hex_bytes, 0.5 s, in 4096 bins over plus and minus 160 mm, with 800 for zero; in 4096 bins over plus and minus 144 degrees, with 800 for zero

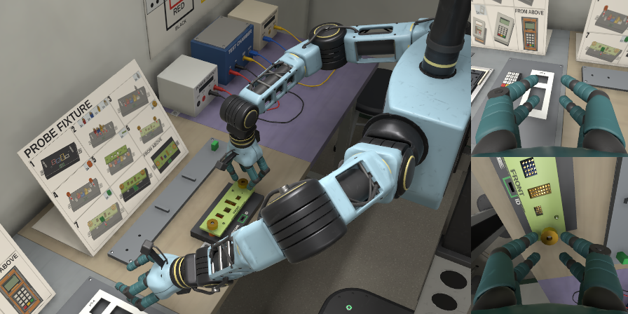R 28 1011 1050, 9 99 10, -75 0 67, 32, tips 19 -24 131, 19 24 131, -19 24 131, -19 -23 131. L -210 969 699, -77 58 26, 33 0 95, 32, tips 19 24 131, 19 -24 131, -19 -24 131, -19 24 131. Base. Camera 1080, 0 67 74, 100 0 0

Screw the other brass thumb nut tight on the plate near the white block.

8688B87F07868014BEB738008008008008008008008008008007EC807800800800800800800B5B800800800800800800800800800800800800800800800
